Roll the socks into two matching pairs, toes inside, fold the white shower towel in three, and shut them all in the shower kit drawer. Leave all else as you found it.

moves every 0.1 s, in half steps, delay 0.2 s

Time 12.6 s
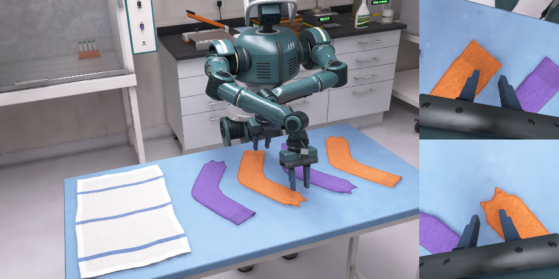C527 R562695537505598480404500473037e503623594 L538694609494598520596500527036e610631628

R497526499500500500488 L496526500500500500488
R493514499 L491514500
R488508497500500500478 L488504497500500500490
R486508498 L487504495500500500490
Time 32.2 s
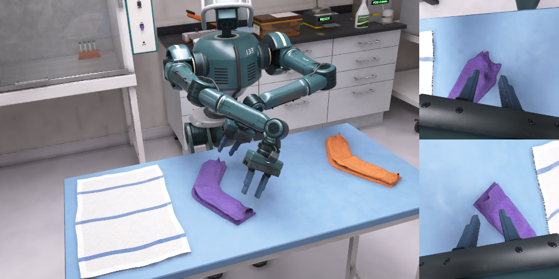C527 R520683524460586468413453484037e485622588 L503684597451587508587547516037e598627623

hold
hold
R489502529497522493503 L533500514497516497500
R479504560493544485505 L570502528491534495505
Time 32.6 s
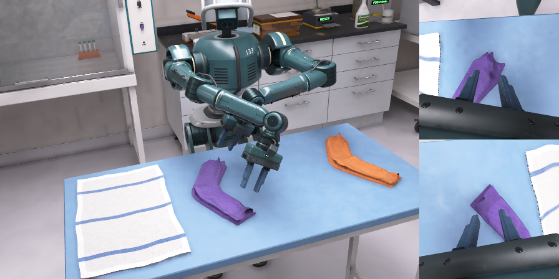C527 R520682523459586468413453484037e485621588 L503682597451587508587547516037e598626623

R472504579492556482500 L604502541486548493500
R472504583494560481503 L623504548483556492508
R471504586494564481500 L632504550482560490500
R473504585494564481503 L633504552482560490511
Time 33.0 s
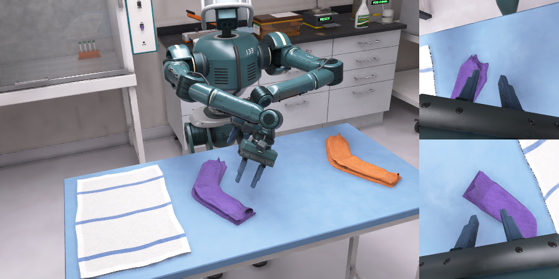C527 R516683536460589477408462514044e472618585 L519683603458590514589544489037e612626630

R472506588493564479500 L635504551482562490500
R473506587493564479503 L635504551484562490504e576488580
R473506587495566480500 L635504551484562490500e570486587
R473506585495564480503 L636504548482562490503e563488595
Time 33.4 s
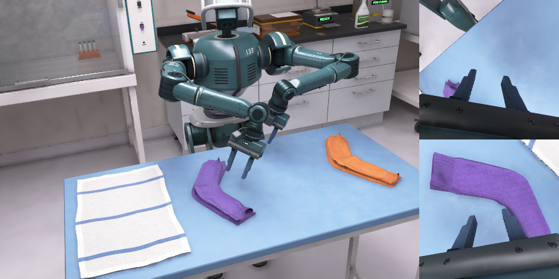C527 R509683556466594491423478560051e457617584 L551683615472594517574533442050e629624646

R473506585494564481500 L636504548482562489500
R474506584493564479503 L635504546482562489504
R476504583493564479500 L633504547482562490500
R476504583495564480503 L635504546482562490503
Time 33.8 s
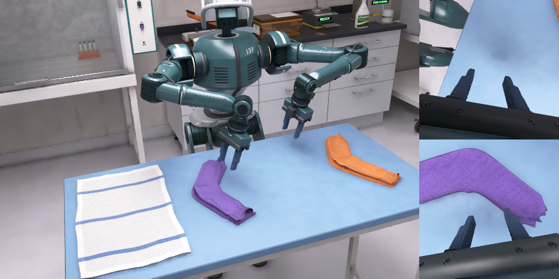C527 R503684574478598499457491590057e442618586 L579684625486598514543518412057e642623668

R475504581495564480500e435500525 L634502545482560490500
R476504579494562481500 L629502543484558490500
R478502572494556483500 L609502536486550489500
R483502558495548485500 L582502526490538492500
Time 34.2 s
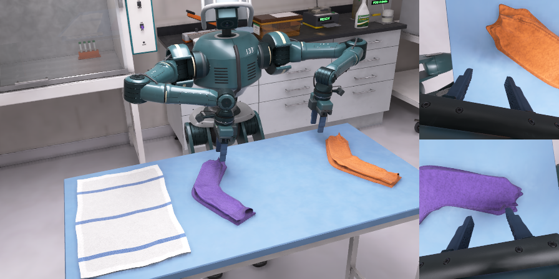C527 R498685591493600501501499600060e427619591 L606685635496600505501505400060e647625697

R490504535499530492500 L546502514494522496500
R497502512501512497503 L518500505
hold
hold
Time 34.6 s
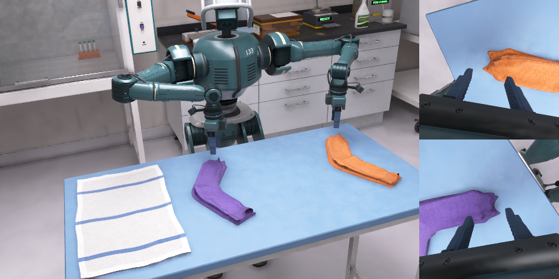C527 R495686600500600500523500597061e421620594 L617685639499600500483500401060e645626709

hold
hold
R497522497496500502500 L499522492496500500500
R496546495492500501500 L497546484492500501500
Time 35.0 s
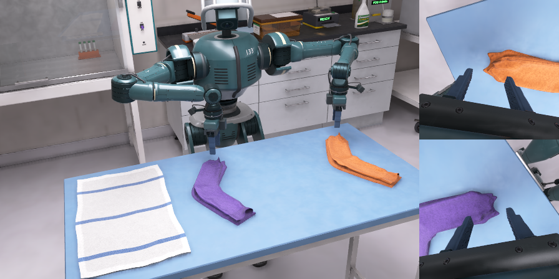C527 R495686600500600500524500597063e421620594 L618685639500600500483500401060e645626709

R496558495490500502500 L497558484492498501500
R498556496492500501500 L496556486494498501500
R499548498 L497548493496500500500
R498536496498500501487 L498536496498500501489
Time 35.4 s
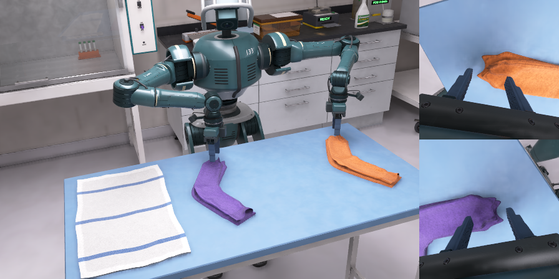C527 R494696599499600495524506597063e422625593 L617696636499600495484495401060e646627707

R497520493498500501500 L499518494498500501500
R497510488496500502475 L500506489496500500477
R493510475 L499506483
R493510475495500502480 L497508479496500502464
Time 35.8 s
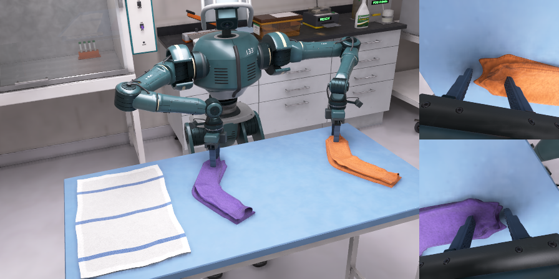C527 R494700599498600494524506597044e423627593 L617700635499600493484493402061e646627706

R493510475 L498508477
R495510478496500500490 L496506477494500501467e503496488
R494510481496500502490 L498506481494500501500e502494490
R494512483495502502491 L499508483494500501490
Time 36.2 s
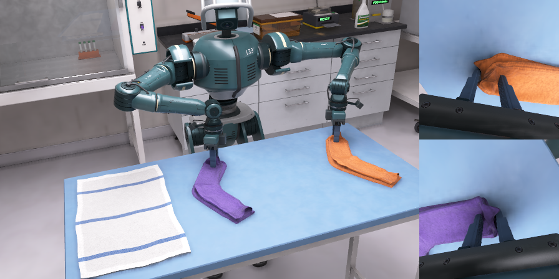C527 R493700594498600490523510597015e422627593 L616700631499600491484491402022e646627703

R494512483493502503493 L498508486492500501491
R493512485491500504495 L499508487488500503494
R496512491493500503500 L498506490490500502492
R496508495 L499504498500500500495
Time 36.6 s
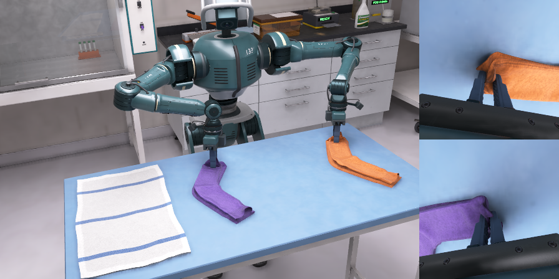C527 R493700592497599485524516596005e423626593 L616700628497599484484484403008e646627704

R497500497506500499500 L500496500508500499500
R497488497514500498500e489488505 L500484500514500498500
R497480499516500497490e488482508 L500476500516500497500e503494481
R499476498514500496500 L500476500514500498500e503496472
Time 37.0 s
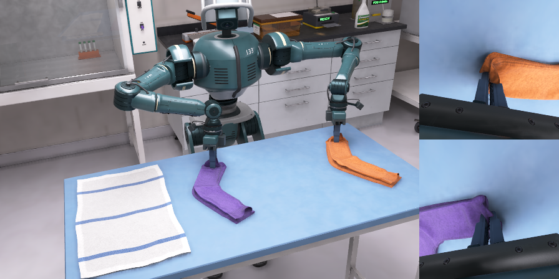C527 R492698591497599489524511596005e422626593 L616698628498599489484489402005e646627702

R500484500509500496500 L500486500511500500500
hold
hold
hold
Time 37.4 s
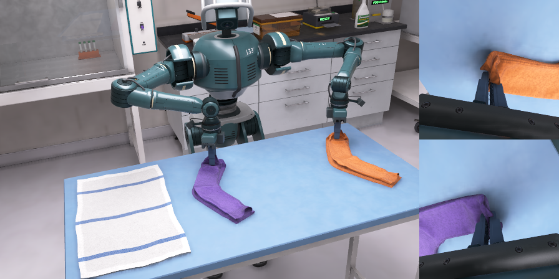C527 R492696591499600495524505597005e420624594 L616695628499600495484495401005e647626698

R504476514523500496500 L502478519520500495500
R505454522544500491500 L505456531541500493500
R498456496557500485500 L502456504557500490500
R490476463561500484500 L496472467563500489500e476484346
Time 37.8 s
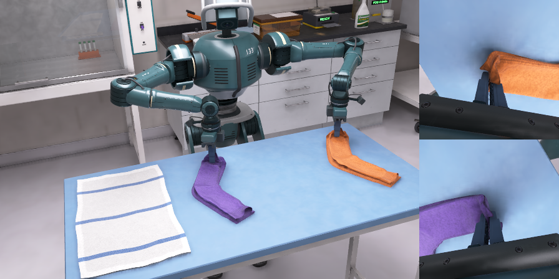C527 R493689593503599515524485596005e418623595 L617689631502599513484514402005e647625694

R485494443557500485500 L489490441561500490500e460492334
R484506441551500486500e513512490 L486504436553500491500e443494346
R485520448543500487500e535534480 L488520444545500493500e436496369
R487530451535500491500 L492526449536500492500e433498390
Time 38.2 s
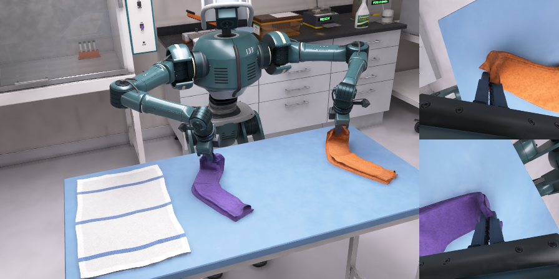C527 R490688583512587549521450584005e420626594 L615688621507586550486550415005e639623662

R490536458530498493500 L493534455530500493500e432512408
R491534465524500496510 L495536465524500494510e438518427
R496520482514500498500 L498520481512500497500
R498498496504500498522 L502498495502500499519
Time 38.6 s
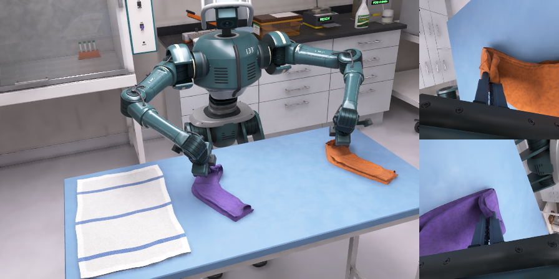C527 R488695573517571569517429569010e430634590 L613695611511571570489570430012e625625641

R496482491494500501500 L500484491494500501500
R494472476486500504512 L496472477486500502512
R495462474469500510500 L495462474469500505500
R496454486453500513508 L500456485453500508507
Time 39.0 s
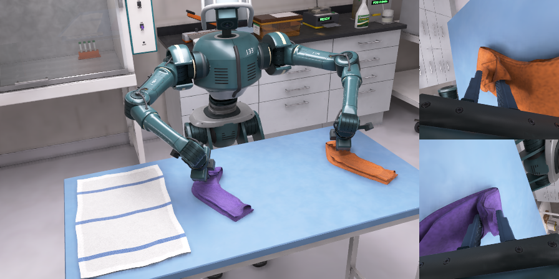C527 R487691570516575564518434573035e430633589 L612691608511576564488565425036e625623640

R502462514441500516500 L505464515441500509500
R509478540435500516507 L508478542435500512507
R516486554433500517500 L508484556433500513500
R518482555435500516505 L506484557433500513506
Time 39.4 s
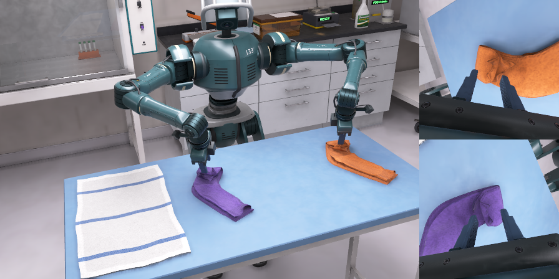C527 R488685573507595531523468592050e420623594 L613684611506595532485532406049e639616662

R514482551441500516500 L506484552440500512500
R514484544450500512500e509474496 L505486546450500510500
R508492527470500507500e513480494 L503490527469500505500
hold
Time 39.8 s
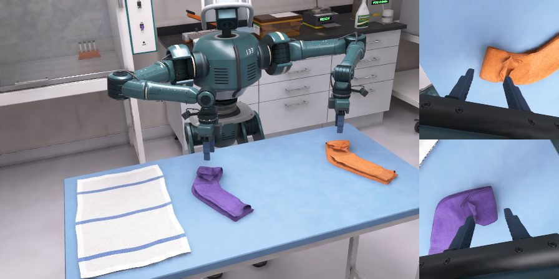C527 R491681585497599485523516596055e418616596 L615681623498599484485484403055e647621698

hold
hold
hold
hold
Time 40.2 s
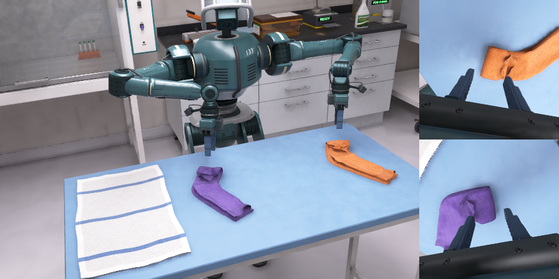C527 R491681585496598483524517596055e419615596 L615680623497598482484482403055e646622702

R500500500
L501502502
hold
hold
hold
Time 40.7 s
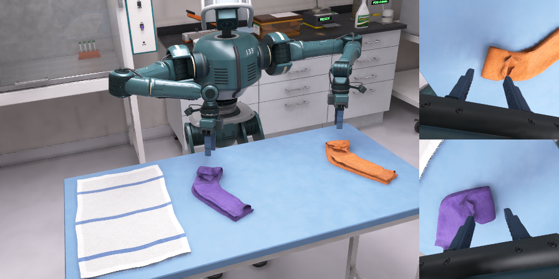C527 R491681585496599483524517596055e419615596 L615681623497598483484483403055e646622702

R498522495476502506500 L502522495476504504500
R493542490455502512500 L504542489456506509500
R495552489451502513500 L506552489451506509500
R495552485463502510500 L502552486461506507500
R495550485478502505500 L500548485477504504500
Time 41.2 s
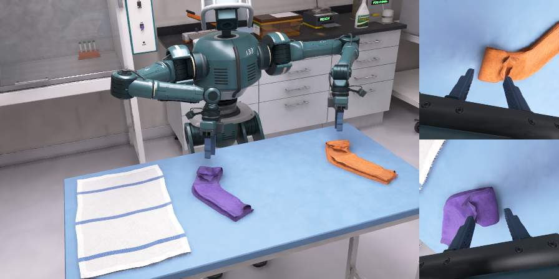C527 R490687584490593464523538590055e425618592 L616686622493593464483463409055e644627714

R494540487492500501486 L499540487492502501486
R496526491 L499526492498500501500
R498514496500500500475 L498514496500500500474
R499510498 L499508498
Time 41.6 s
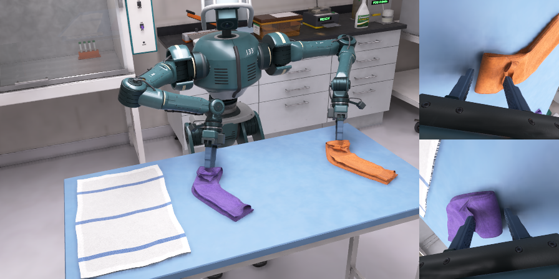C527 R489697581487587452522550584044e428623590 L616696619490587451482450415045e644627714

R501508497500500500490 L499508498500500500478
R501508497500500500490 L500508500
R499508498500500500490 L500508500500500500491
R499508498500500500491 L499508498500500500493
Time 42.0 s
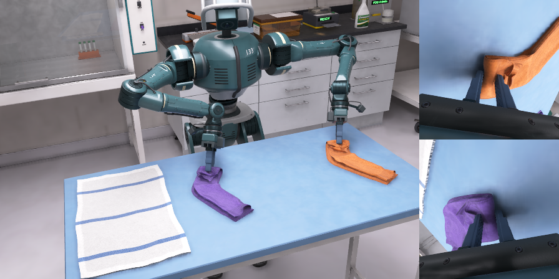C527 R489698581487587452522550584020e428624590 L615698618490587451482450415015e644627713

R498510496500500500493 L499508498500500500495
hold
R499504498506500499500 L500502500506498499500
R499490507532496494500 L503488507533494496500
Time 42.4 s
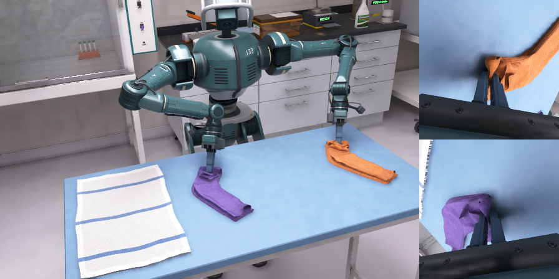C527 R489699580487586451522551583008e428625590 L615699618490586450482449416007e644627713

R501472517559492489500 L506472519560492492500
R506456524574490484500 L505456526575490490500
R510450526578488482500e470478520 L505450531580490488500e502448378
R510448526579488482500e488486508 L506448528582488487500e490444371
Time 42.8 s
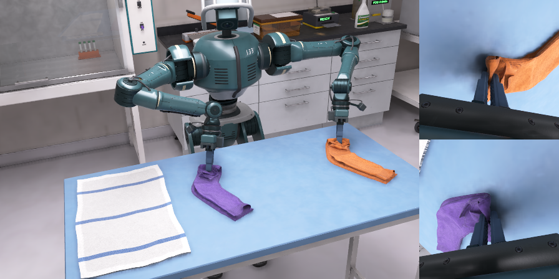C527 R489695583492597477521524595007e420621594 L616695621495597476484476404007e647625700

R506452519578486484500e506504495 L507448516580486488500e476456366
R504468494576482489500e536520477 L503466492578482493500e462474359
R501486469574478493500 L502486466573480497500
R499506454565474497500 L500506452564476500500
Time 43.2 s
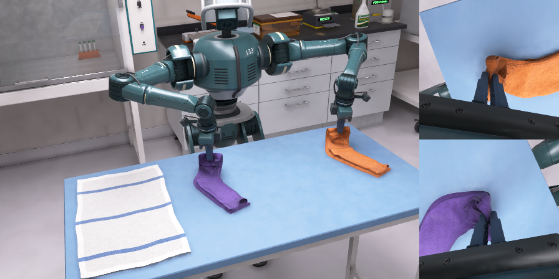C527 R491684586502592539510460591007e422621593 L618684625501592540496540408007e642615671

R497522451554474498500 L499520450555474499500
R496534453539476500500 L500532452538478501500
R495544456525480502500 L499544454523482503500
R495544456512486501500 L502544455512486501500e437544434
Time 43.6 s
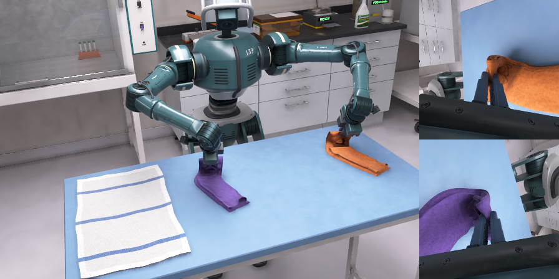C527 R490688575494569572494427568007e442630586 L617687614490569572509573432006e629623645

R495536454503492503511 L503536453506492499511e429532440
R494518468e547510496 L502514466e450512461
R497500488498500501518e513494499 L500498489499500498524
R499488503e491482500 L501488506497500499500
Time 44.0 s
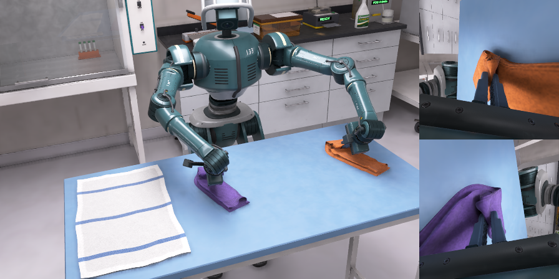C527 R490695567488564576490423563018e456636584 L617694606485563576512577438013e616630633

R499490507500500500517e489486500 L501490508497500499518
R498490505 L500490504
R499490503500500500508 L499490503500500500507
R501476488491500500500 L501476488493500499500
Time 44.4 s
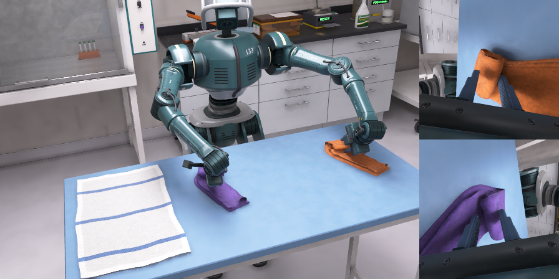C527 R490693568488564576490423563044e455633584 L617692606485564575513576437044e618627634

R505460467479500498506 L507460468480500496506
R505456472468504497500 L507456473467504495500
R501468493457508497500 L502466495458508495500
R498474510453510497506 L499474512454510495507
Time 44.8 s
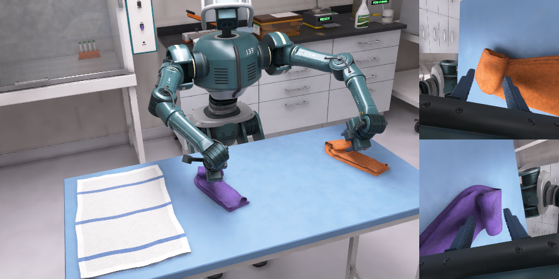C527 R490686563490574567490433573054e451627584 L618685602488574566513567427054e621620637

R497478521448512497500 L497478521448512497500
R496482530444514497500 L494482529446514496500
R495482537441516496506e411456545 L491482537441516496505e562472628
R494478540439516497500 L490480540438516495500e554490638
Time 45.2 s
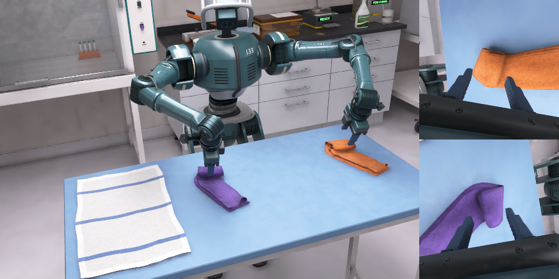C527 R490682566495592540495460592060e430616590 L618681605494592540509540409061e636608658

R497480537448514497500 L489484534446514498500e540508622
R501490522472508497500 L491492519471508500500
hold
R499502498500500500500
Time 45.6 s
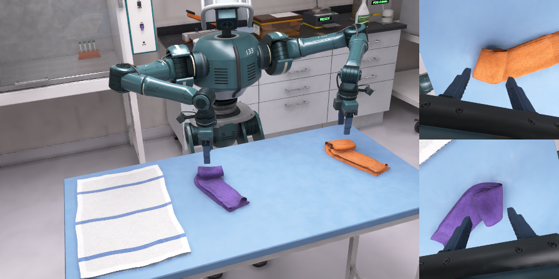C527 R489677574500600501505499600066e418610597 L616677613500600500500500400066e644608682

hold
hold
hold
hold
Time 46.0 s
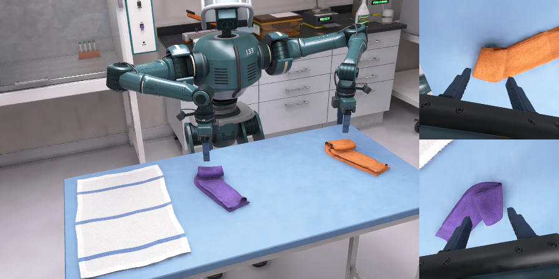C527 R489677574500600500505500600066e418610597 L616677613500600500500500400066e644608682

L499500498
hold
hold
hold
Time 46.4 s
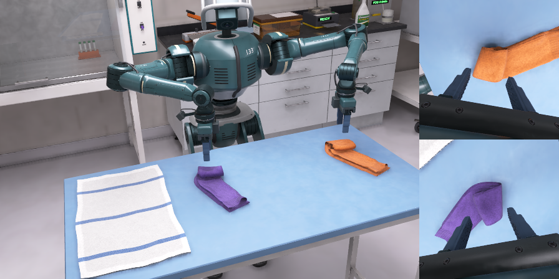C527 R489677574500600500505500600066e418610597 L616677612500600500500500400066e644608681

R500522511484508503497 L500520511485508500497e513532538
R503544521469516505496 L501542522470514501496e520554579
R505556526465518505500 L502556528464514503500
R504558518469516503500 L497558519469514503500
R501554506481510502500 L496554506481508502500
